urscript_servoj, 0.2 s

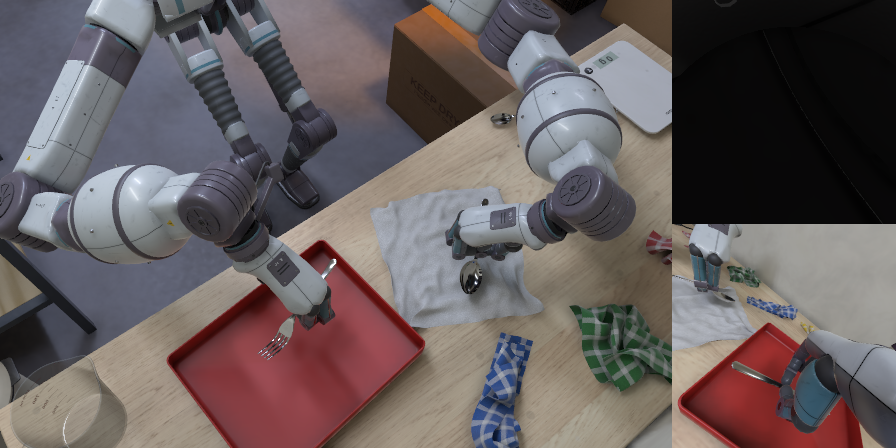R joints 87 56 -31 113 61 -87 27, 750 -314 920, 0 0 -100, 98 21 0, 0, tips 24 46 133, 28 66 135, 9 55 83. L joints 117 15 -66 57 108 -104 -86, 832 -11 894, 0 1 -100, 69 73 1, 0, tips 24 -48 133, 28 -66 135, 9 -55 84. Torso joints 278. Base. Camera 1067 -472 1790, -41 29 -87, 58 81 0
servoj([1.5107, 0.9806, -0.5385, 1.9799, 1.0617, -1.5195, 0.4633]) # right
rq_move(255) # right
set_thumb([0.024, 0.046, 0.133]) # right
set_index([0.028, 0.066, 0.135]) # right
set_middle([0.009, 0.055, 0.083]) # right
servoj([2.0478, 0.2543, -1.1466, 1.0006, 1.8844, -1.8081, -1.4941]) # left
rq_move(255) # left
set_thumb([0.024, -0.048, 0.133]) # left
set_index([0.028, -0.066, 0.135]) # left
set_middle([0.009, -0.055, 0.084]) # left
set_torso([0.278])
set_base([0.000, 0.000, 0.0000])

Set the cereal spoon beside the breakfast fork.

servoj([1.5094, 0.9811, -0.5381, 1.9801, 1.0619, -1.5182, 0.4632]) # right
set_thumb([0.025, 0.050, 0.131]) # right
set_index([0.029, 0.063, 0.133]) # right
servoj([2.0608, 0.2206, -1.1789, 0.9718, 1.9030, -1.8666, -1.5943]) # left
set_thumb([0.024, -0.051, 0.132]) # left
set_index([0.028, -0.064, 0.134]) # left
